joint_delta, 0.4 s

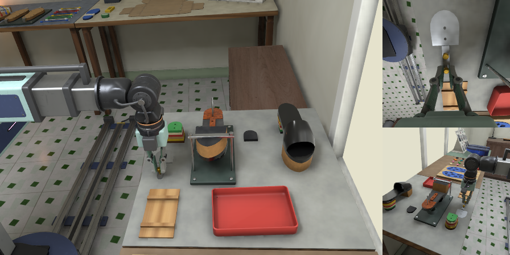R joints -1 89 67 37 0 -89 91, 614 10 795, 0 0 -100, 100 0 0, 11. Torso joints 545. Camera 801 -654 1386, -11 81 -57, 99 7 -8

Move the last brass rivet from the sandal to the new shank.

R500494500500500507500489
